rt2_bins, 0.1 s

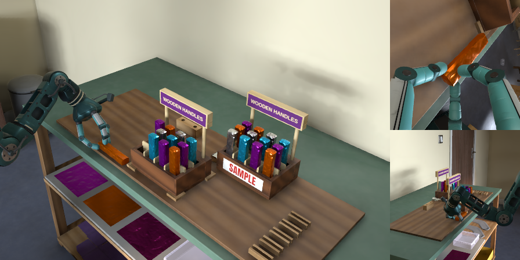R 461 172 39, 34 -60 -72, -58 -74 34, 24, tips 0 -23 151, 12 7 150, -21 12 151. Base. Camera 436 -1001 834, 23 80 -55, 96 -26 2

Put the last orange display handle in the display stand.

0 128 128 132 128 128 128 243 128 126 129 131 129 130 127 129 130 128 128 128
